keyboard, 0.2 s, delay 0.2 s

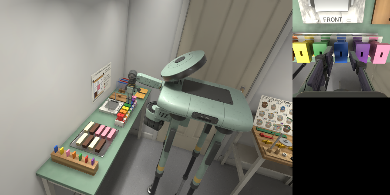R -26 828 1249, 0 100 0, 27 0 96, 39. Base. Camera 947, 8 53 85, 99 -14 0

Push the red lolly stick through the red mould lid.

> a11 r10 s33 e6 x17
